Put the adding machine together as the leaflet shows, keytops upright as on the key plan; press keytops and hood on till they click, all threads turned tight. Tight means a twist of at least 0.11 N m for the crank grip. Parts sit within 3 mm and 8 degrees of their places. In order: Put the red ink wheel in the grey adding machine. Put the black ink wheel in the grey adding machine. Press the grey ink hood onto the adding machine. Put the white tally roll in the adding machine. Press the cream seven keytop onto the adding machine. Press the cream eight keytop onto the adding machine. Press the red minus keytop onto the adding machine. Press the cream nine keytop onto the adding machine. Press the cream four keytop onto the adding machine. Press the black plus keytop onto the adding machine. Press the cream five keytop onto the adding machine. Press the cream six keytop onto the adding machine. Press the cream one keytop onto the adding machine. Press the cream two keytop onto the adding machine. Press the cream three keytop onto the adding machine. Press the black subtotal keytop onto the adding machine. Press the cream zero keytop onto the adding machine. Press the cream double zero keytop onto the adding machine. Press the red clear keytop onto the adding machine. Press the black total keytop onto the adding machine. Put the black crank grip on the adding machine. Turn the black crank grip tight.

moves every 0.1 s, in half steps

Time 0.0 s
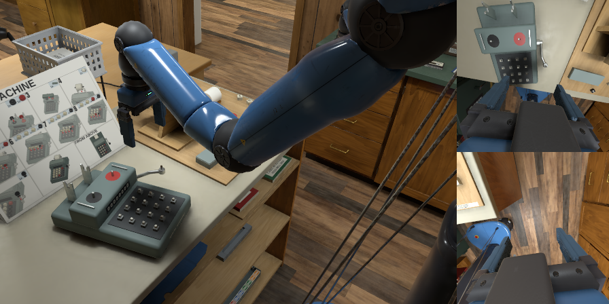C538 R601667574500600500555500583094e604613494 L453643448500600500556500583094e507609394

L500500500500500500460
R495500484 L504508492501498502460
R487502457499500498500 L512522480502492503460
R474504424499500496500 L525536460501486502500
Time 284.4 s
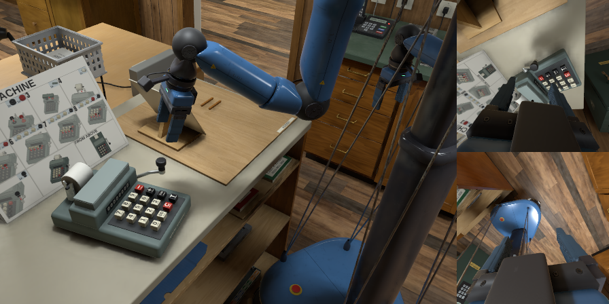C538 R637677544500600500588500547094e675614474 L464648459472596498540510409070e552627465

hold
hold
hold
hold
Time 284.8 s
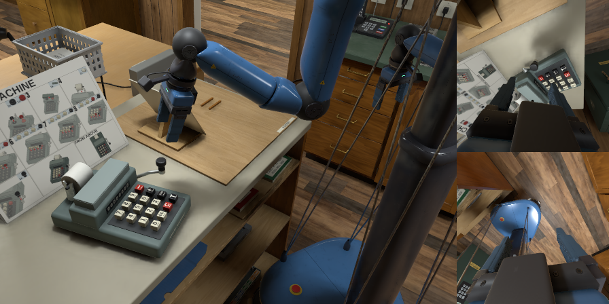C538 R637677544500600500588500547094e675614474 L464648459472596498540510409070e552627465

hold
hold
hold
hold
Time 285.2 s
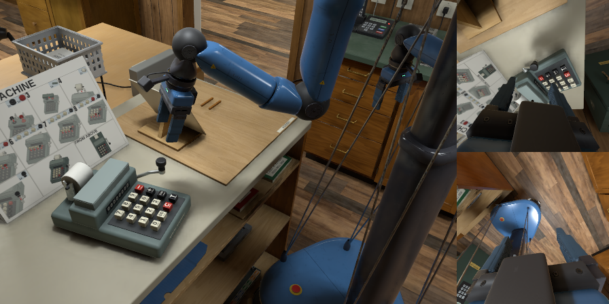C538 R637677544500600500588500547094e675614474 L464648459472596498540510409070e552627465

done
